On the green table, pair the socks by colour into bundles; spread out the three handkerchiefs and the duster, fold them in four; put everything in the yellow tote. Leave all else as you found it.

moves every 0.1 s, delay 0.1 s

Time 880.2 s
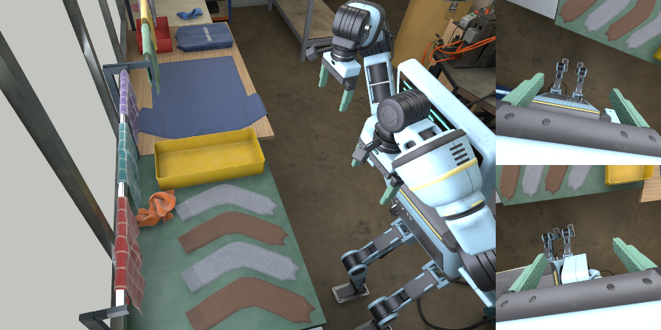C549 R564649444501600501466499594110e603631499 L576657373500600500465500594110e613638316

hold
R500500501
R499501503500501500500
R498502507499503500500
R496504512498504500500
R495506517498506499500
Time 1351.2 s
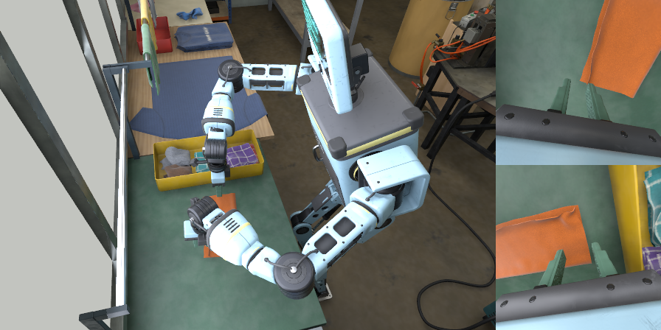C549 R478761445501600496488504599045e488681520 L467755384488599506598511516027e533697332

R500504500 L508484481502498504500
R500504500 L508485479503498504504
R500503500 L509486477503498503500
R500503500 L510488475502498503503e522491479
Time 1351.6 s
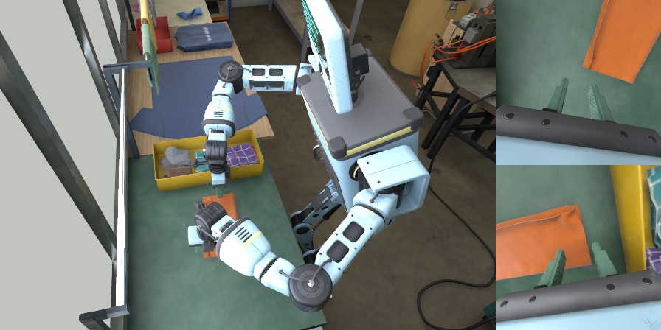C549 R479763445501600496488504599045e488682519 L470748375482598510597516519035e541695324

R500503500 L510490476502498503500
R500503500 L510491478502498503500
R500502500 L508494482
L506496487501499501500
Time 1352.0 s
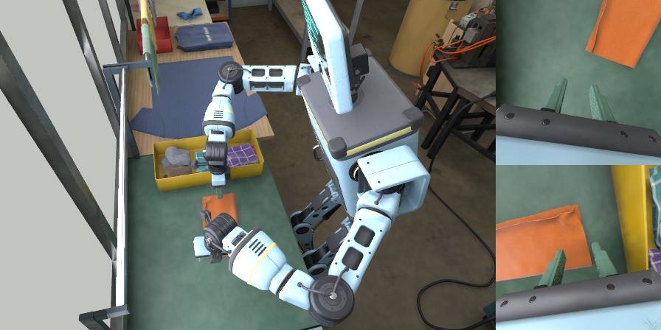C549 R478764445500600496488504599045e488683519 L475744365477597511595520523038e550692316

R500501500 L503498493
hold
L500501500500500500500
hold
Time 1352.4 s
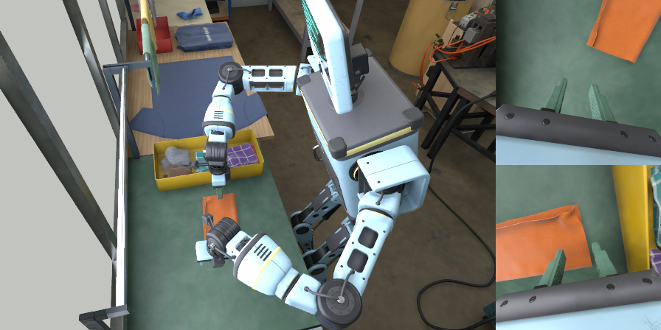C549 R479764445500600496488504599045e488683519 L476743363477596512595520523038e554691313

L500500499500500500503
R500501500 L501498495500499501500
R500503500 L502496490500499502500
R500505500 L504494484500498503500
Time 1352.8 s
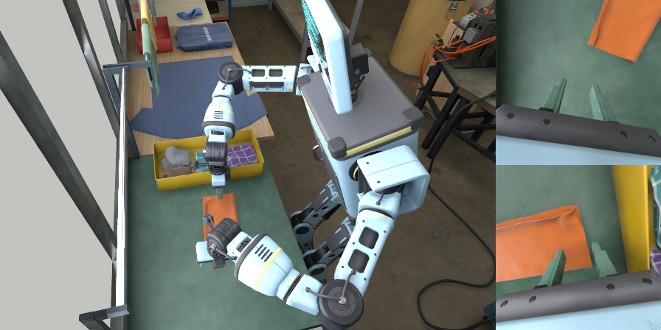C549 R478765445500600496488504599045e488683519 L476743361475596512595521524041e554691313

R500506500499500500500 L505493480500498503500
R500507500 L506492476500498504500
R500508501e500501499 L507491473500497504500
R500508500 L507491474500497504503
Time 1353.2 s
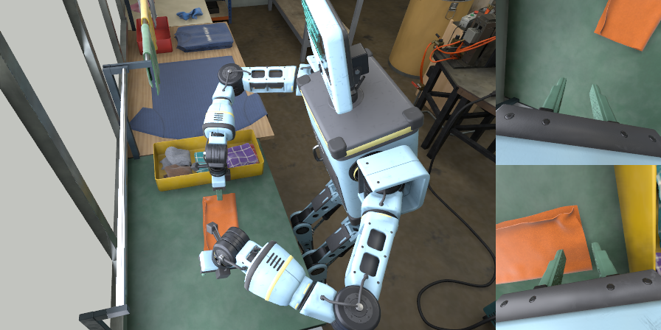C549 R478768445501600495488505599045e489685519 L479740352470595511593526527041e562690309

R500506499 L505491477500498504500
R500506500 L504494482500498503500
R500504501 L503495488
L501497494500499501500
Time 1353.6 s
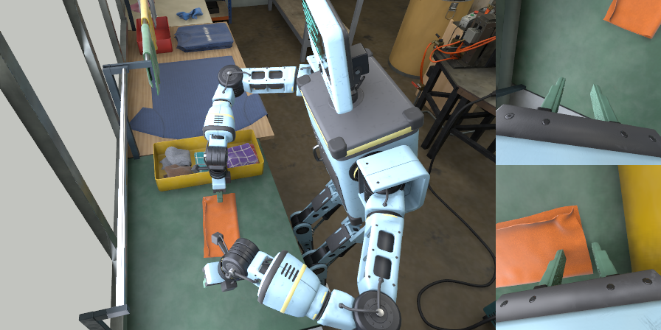C549 R479770445501600495488505599045e489686518 L481736343465593510590531530044e570688306

hold
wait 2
R500501500
R500503500
R500504499
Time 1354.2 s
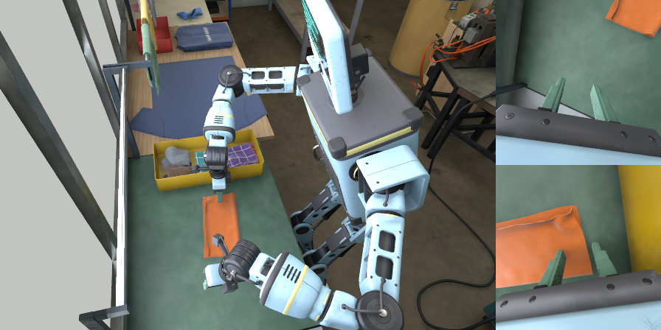C549 R479771445501600495488505599045e489686519 L481736342464593510590531531044e572687305

R500503499
R500503500
R500504500
R500504500
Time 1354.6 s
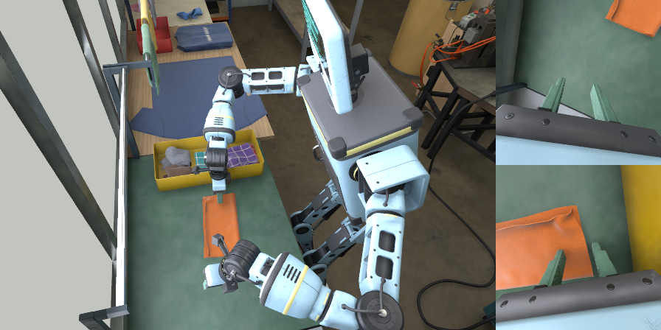C549 R479772445501600495488505599045e489687518 L481736342464593510590531531044e572687305

R500503500
R500503499499500500497
R500504498
R500504496499500500492
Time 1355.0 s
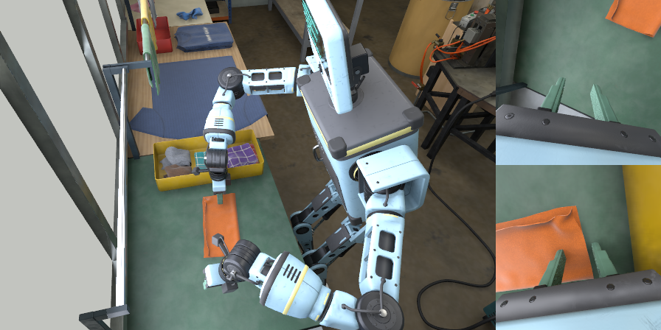C549 R479773445501600495488505599045e489688518 L481736342464593510590531531044e572687305

R500504495 L500501499
R501503492499500500494
R501502492
R501502493498500500493
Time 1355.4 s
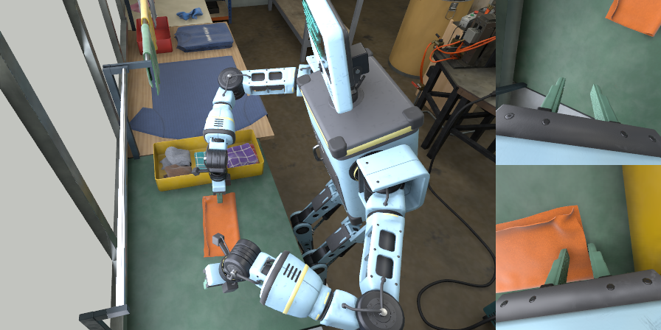C549 R478773445501600496488504599034e489688517 L481736342464593510590531531044e572687305

R500502495
R500502496499500500496
R501502496
R501503496499500500495
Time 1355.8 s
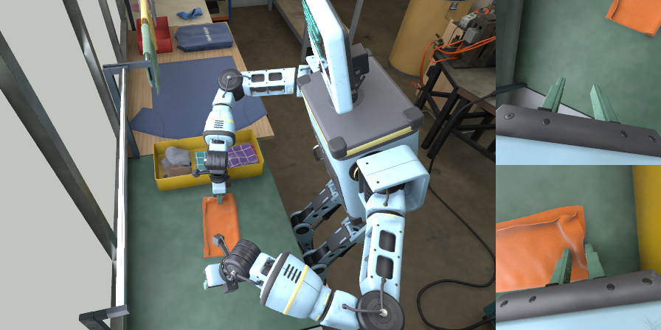C549 R479773443501600495488505599023e489689515 L481736342464593510590531531044e572687305

R501503496
R500503497500500500495
R500503497
R501503498500500500493
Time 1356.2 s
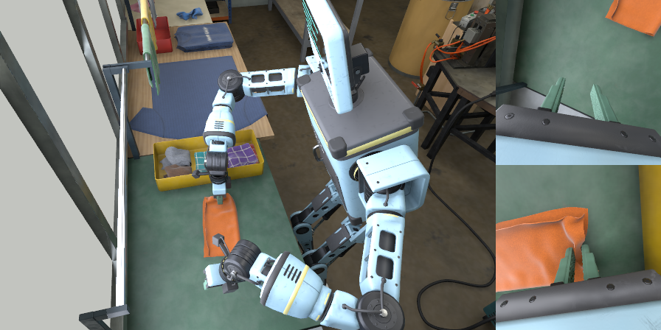C549 R479773441501600494488506599013e489689515 L481736342464593510590531531044e572687305

R501503497500500500493
hold
hold
hold
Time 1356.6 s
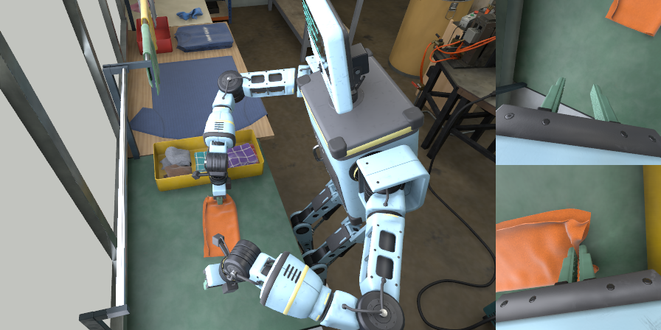C549 R479773440500600494489506599006e488689514 L481736342464593510590531531044e572687305

R500503500500499500490
hold
hold
R500498499
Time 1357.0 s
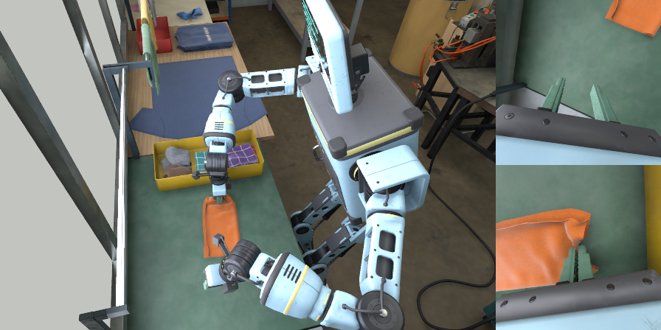C549 R479773440501600494488506599003e488689514 L481736342464593510590531531044e572687305

R501494498501501500500
R501488495
R501483493502500500500
R501481491 L500500500
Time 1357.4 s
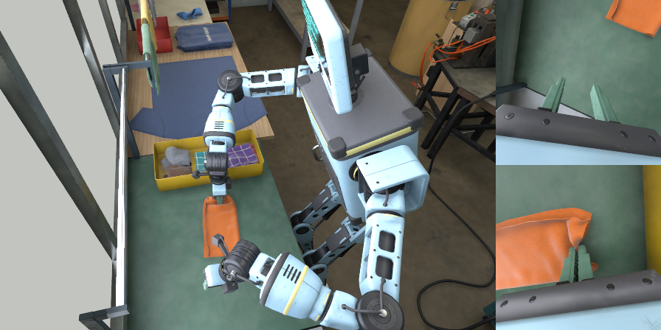C549 R479771439500600495489505599003e488688513 L481736342464593510590531531044e572687305

R500481489
R501482487501500500500
R501484485502500500500
R501485482
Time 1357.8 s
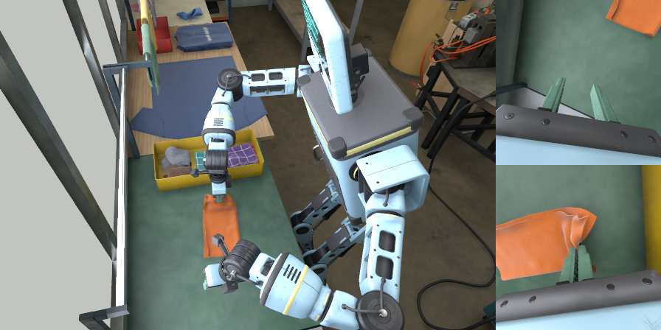C549 R480763434500600497488503599003e488684509 L481736342464593510590531531044e572687305

R502485480501500500500e500490480
R502486478
R502488478501500500500
R501492478
